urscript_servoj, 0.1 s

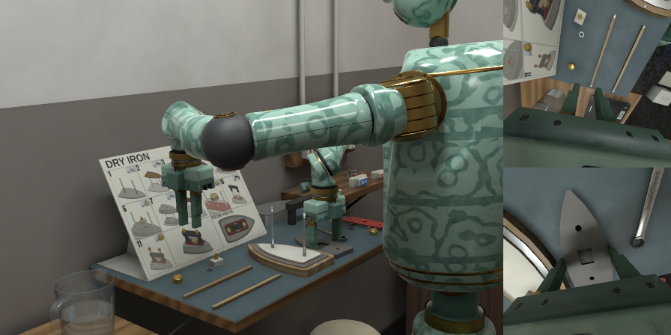R joints 81 23 -110 114 92 -86 138, 335 -66 14, -1 0 -100, -28 -96 0, 78. L joints 85 50 -83 95 -132 110 91, 496 280 152, -1 0 -100, -99 14 1, 28. Torso joints 371. Base. Camera -249 1285 525, 49 -84 -21, -87 -50 -3
servoj([1.4221, 0.4052, -1.9260, 1.9880, 1.6079, -1.4974, 2.4017]) # right
rq_move(73) # right
servoj([1.4840, 0.8746, -1.4464, 1.6656, -2.2999, 1.9159, 1.5951]) # left
rq_move(191) # left
set_torso([0.371])
set_base([0.000, 0.000, 0.0000])

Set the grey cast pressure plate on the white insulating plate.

servoj([1.4674, 0.4113, -1.9147, 2.0255, 1.6587, -1.5189, 2.4229]) # right
rq_move(97) # right
servoj([1.4836, 0.8765, -1.4460, 1.6683, -2.3000, 1.9156, 1.5962]) # left
set_base([0.000, 0.000, 0.0001])
